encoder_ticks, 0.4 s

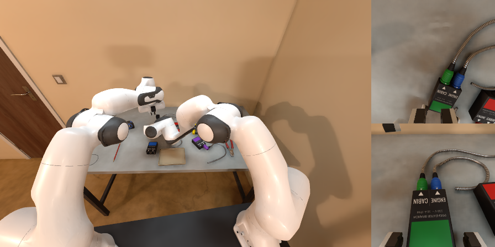R joints 34 44 6 88 -89 37 -65, 701 89 894, 81 -8 -58, -10 -99 -1, 72. L joints 18 49 -1 57 -1 74 -145, 797 134 980, 0 3 -100, 30 -95 -3, 18. Camera -78 -11 1528, 79 -11 -61, -13 -99 0
2436,2554,2111,3047,1033,2466,1310,72,2256,2609,2032,2697,2040,2895,399,18

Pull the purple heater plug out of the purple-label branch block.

2341,2449,2135,3167,1119,2369,1180,75,2286,2464,2009,2972,2019,2728,438,37
